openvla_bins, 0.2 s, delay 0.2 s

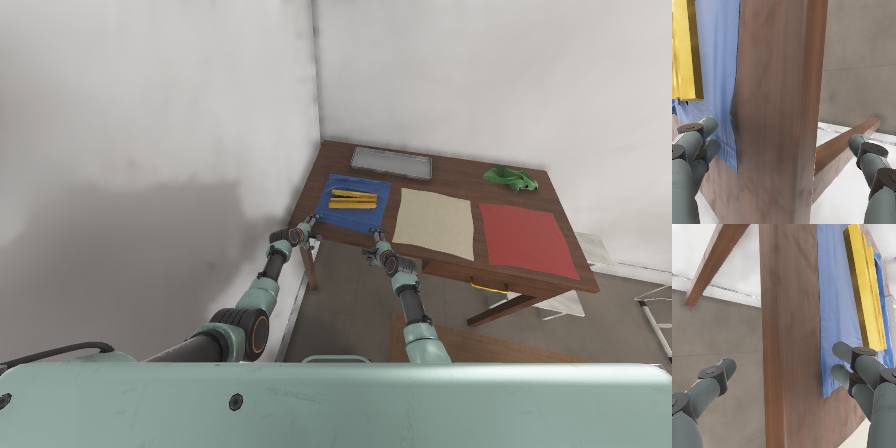R 137 81 888, -23 -21 95, 16 -97 -17, 90, tips 0 -54 146, 12 53 147, -12 52 146. L -90 32 935, 32 -7 94, -17 98 13, 122, tips 0 70 145, 12 -69 147, -12 -69 147. Base. Head 0 55. Camera 1558, 0 -57 -82

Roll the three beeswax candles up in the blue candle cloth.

128 127 131 128 128 128 183 128 128 128 128 128 128 128 128 128 128 128 129 128 128 128 246 128 128 128 128 128 128 128 128 128 128 128 128 128 128
